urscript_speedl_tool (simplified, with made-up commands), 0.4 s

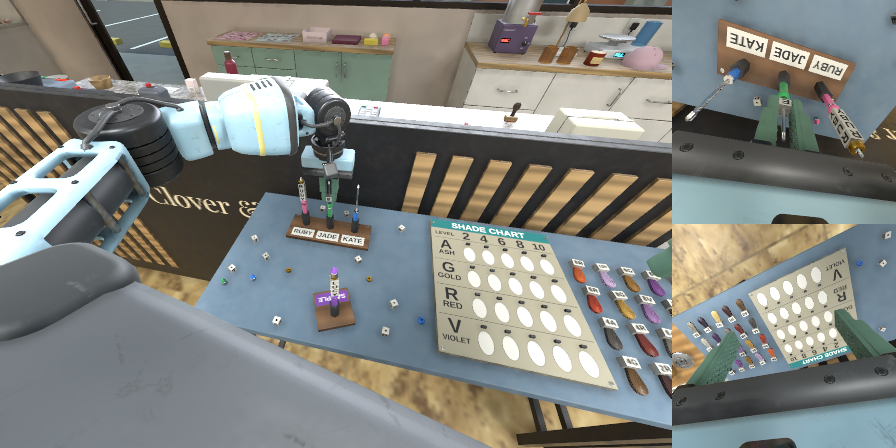R 383 207 115, 1 100 0, -92 0 38, 110. L -17 407 473, 0 100 0, -99 0 15, 14. Base. Head 22 47. Camera 1387, 0 73 68, 100 0 0

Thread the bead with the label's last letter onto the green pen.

right: speedl(in_tool([0.000, 0.000, 0.000, 0.00, 0.00, 0.00]), a=5)
right: rq_move(0)
left: speedl(in_tool([0.000, 0.000, 0.024, 0.00, 0.00, 0.02]), a=5)
left: rq_move(184)
set_base([0.000, 0.000, 0.000])
set_head([0.00, 0.00])
